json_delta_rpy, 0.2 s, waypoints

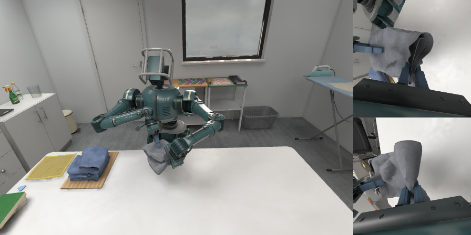R 368 72 188, 43 38 -82, -63 -52 -57, 10. L 483 167 189, -46 -36 -81, 62 53 -58, 15. Base. Camera 1152 370 803, -86 -20 -46, -21 98 -4

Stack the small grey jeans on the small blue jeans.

{"right": {"position": {"x": -1.0, "y": -1.5, "z": -0.5}, "rotation": {"roll": -0.2, "pitch": 0.3, "yaw": 0.0}, "grip": 0.07}, "left": {"position": {"x": 0.5, "y": -0.1, "z": -0.1}, "rotation": {"roll": 0.1, "pitch": -0.3, "yaw": 0.0}, "grip": 0.09}, "base": {"forward": 7.3, "left": -32.0, "turn_left": -3.7}}
